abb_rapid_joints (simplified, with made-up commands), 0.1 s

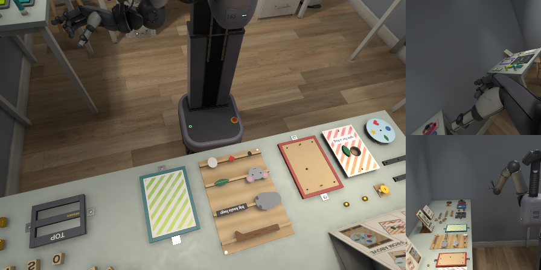R joints 164 -11 -37 141 72 53 59, 300 -483 1152, 57 -80 -19, -81 -59 4, 68, tips 13 -10 103, 14 89 104, 4 52 93, -11 53 96. Torso joints 758. Base. Camera 815 -285 1526, -46 14 -88, 20 98 5
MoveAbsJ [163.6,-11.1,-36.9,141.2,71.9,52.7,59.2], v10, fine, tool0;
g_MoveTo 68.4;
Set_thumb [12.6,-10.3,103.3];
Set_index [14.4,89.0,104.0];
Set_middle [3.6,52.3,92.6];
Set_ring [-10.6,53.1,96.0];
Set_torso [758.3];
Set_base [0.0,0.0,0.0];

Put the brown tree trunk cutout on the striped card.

g_MoveTo 60.8;
Set_thumb [12.5,-10.3,103.3];
Set_index [13.8,89.0,104.3];
Set_middle [5.1,36.3,66.2];
Set_ring [-8.6,33.1,57.0];
